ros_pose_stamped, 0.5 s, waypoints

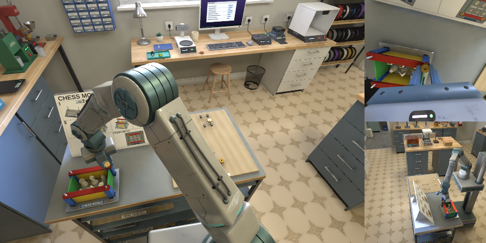R 441 385 102, 0 0 -100, 34 -94 0, 22. Base. Camera 3 138 747, 70 -10 -71, -15 -99 0
pose: {position: {x: 0.4409, y: 0.3853, z: 0.1024}, orientation: {x: -0.985, y: -0.174, z: -0.001, w: 0.000}}
gripper: {position: 0.0218}
base: {forward: 0.0000, left: 0.0000, turn_left: 0.000}

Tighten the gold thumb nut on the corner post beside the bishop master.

pose: {position: {x: 0.4418, y: 0.3862, z: 0.1022}, orientation: {x: -0.922, y: 0.388, z: -0.004, w: 0.001}}
gripper: {position: 0.0000}
